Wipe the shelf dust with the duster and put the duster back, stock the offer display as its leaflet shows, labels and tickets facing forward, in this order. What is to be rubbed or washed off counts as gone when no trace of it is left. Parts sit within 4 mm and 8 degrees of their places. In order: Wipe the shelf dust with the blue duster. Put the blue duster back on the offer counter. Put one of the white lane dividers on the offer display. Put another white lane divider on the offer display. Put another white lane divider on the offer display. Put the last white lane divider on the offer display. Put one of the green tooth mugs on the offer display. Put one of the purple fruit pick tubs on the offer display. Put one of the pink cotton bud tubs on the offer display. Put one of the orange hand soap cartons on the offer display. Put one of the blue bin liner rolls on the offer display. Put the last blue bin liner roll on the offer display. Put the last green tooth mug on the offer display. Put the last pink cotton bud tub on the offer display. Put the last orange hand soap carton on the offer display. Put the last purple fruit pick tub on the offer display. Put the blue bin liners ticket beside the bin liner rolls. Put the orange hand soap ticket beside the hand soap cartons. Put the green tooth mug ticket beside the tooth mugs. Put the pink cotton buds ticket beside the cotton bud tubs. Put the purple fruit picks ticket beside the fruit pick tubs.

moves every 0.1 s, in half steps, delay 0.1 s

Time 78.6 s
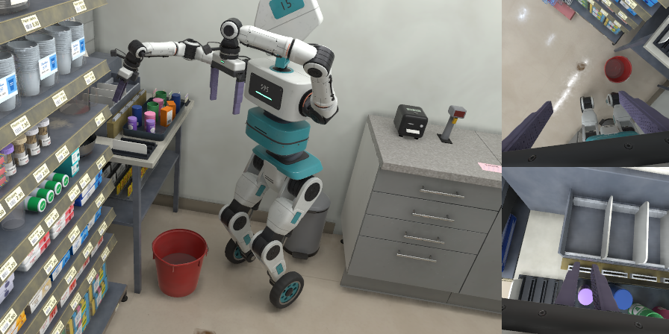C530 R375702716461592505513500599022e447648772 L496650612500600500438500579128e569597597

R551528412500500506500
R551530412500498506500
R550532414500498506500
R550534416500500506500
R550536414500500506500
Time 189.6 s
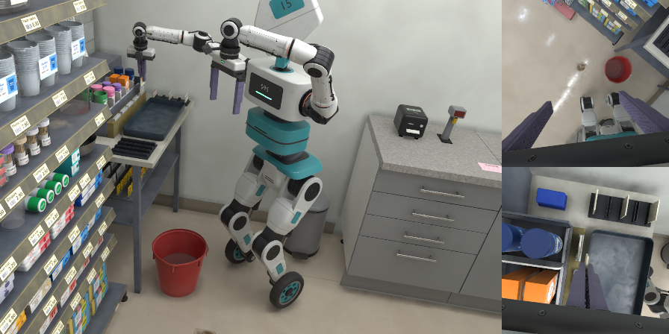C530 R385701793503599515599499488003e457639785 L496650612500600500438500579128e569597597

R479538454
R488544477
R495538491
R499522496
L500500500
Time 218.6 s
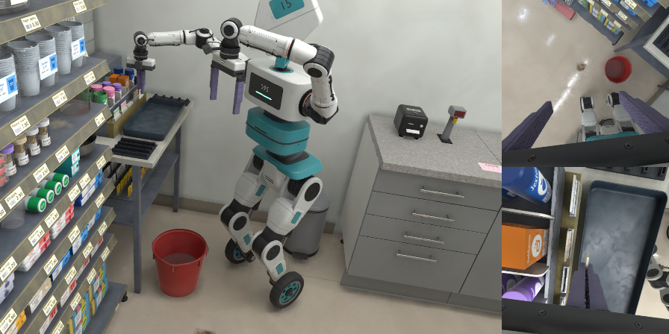C530 R387709771501600500599499488003e460634786 L496650612500600500438500579128e569597597

R445504449
R457512459
R473512475
R489506491
hold
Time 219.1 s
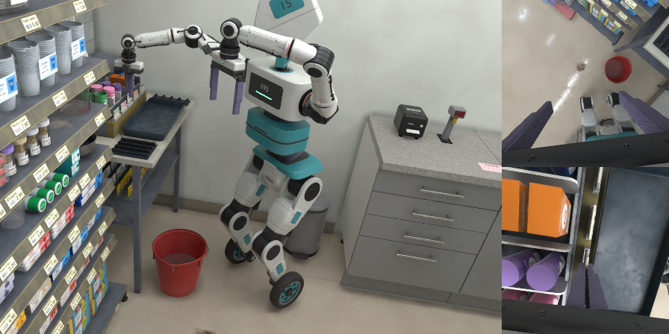C530 R378711761500600500599500488003e451632772 L496650612500600500438500579128e569597597

hold
hold
R500508500
R500516500
R500520500
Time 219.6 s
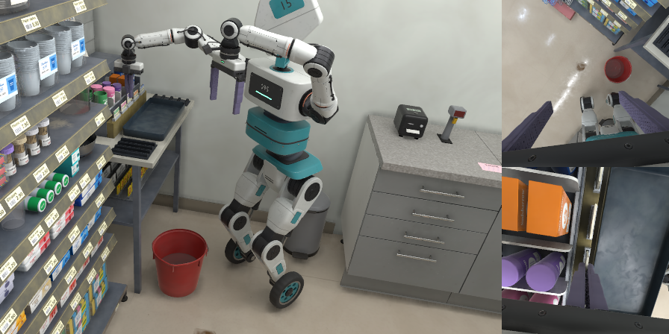C530 R378713761500600500599500488003e451632772 L496650612500600500438500579128e569597597

R502520499
R502518499
R501514502
R500510500
hold
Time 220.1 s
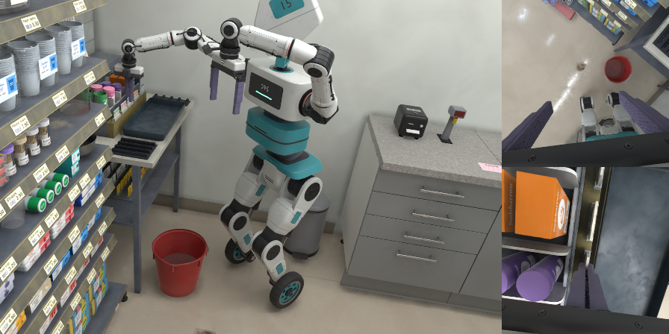C530 R378717762500600500599500488003e450634772 L496650612500600500438500579128e569597597

R500500500
hold
R500500500500502500517
hold
R500500500500500500500
hold
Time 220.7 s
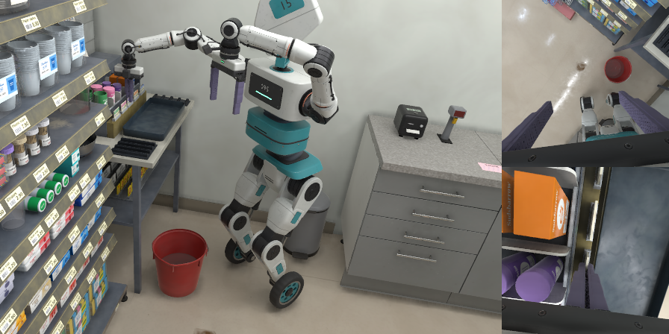C530 R378717761500600500599500487007e450634772 L496650612500600500438500579128e569597597

hold
hold
R500496500
R500476500
R502452499
R509432495
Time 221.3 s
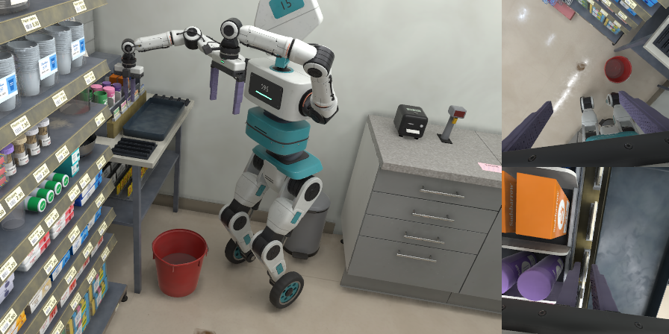C530 R378715762500600500599500487020e451633773 L496650612500600500438500579128e569597597

R520422489
R534422481
R548428474
R557436469
R564444464
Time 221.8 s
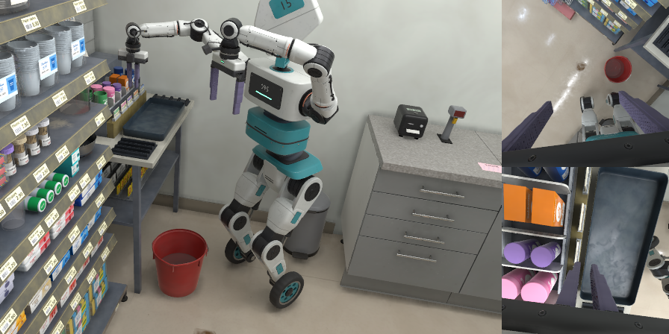C530 R385695757499600500599501487020e458623778 L496650612500600500438500579128e568597597

R564456464
R561468467
R550482473
R534494481
R518500490
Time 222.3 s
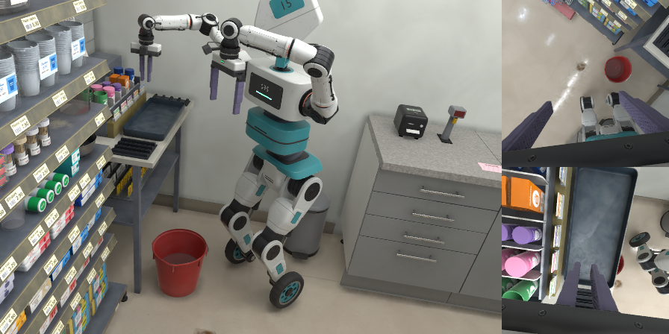C530 R402684748499600500599501487020e468618786 L496650612500600500438500579128e568597597

hold
hold
hold
hold
hold
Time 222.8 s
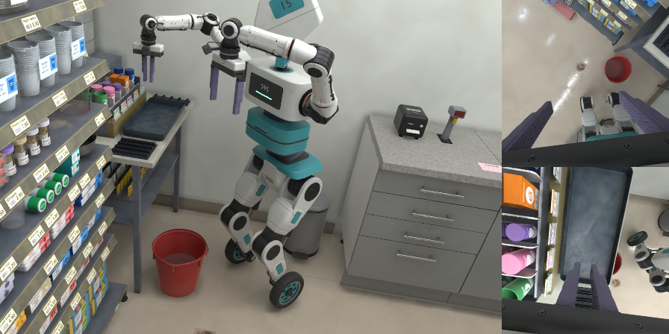C530 R403684747500600500599500487020e468618786 L496650612500600500438500579128e569597597

hold
hold
hold
hold
hold
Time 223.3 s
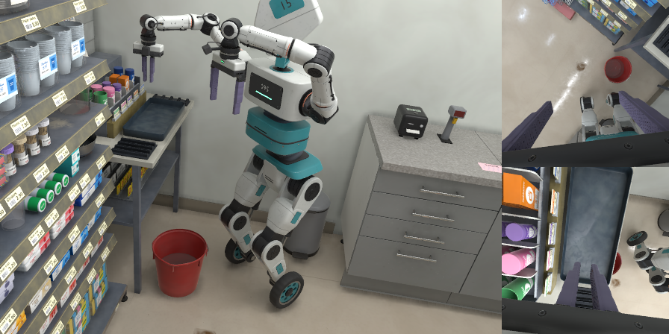C530 R403684747500600500599500487020e468618786 L496650612500600500438500579128e569597597

hold
hold
hold
hold
hold
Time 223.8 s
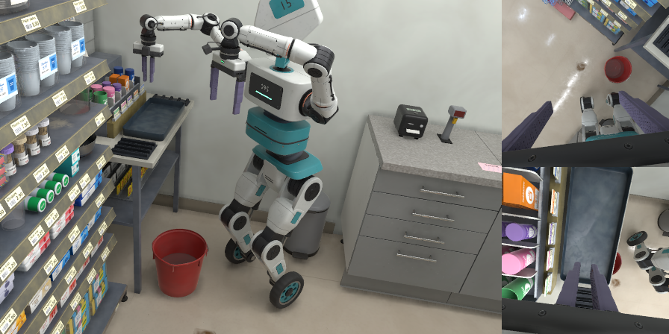C530 R403684747500600500599500487020e468618786 L496650612500600500438500579128e569597597

done
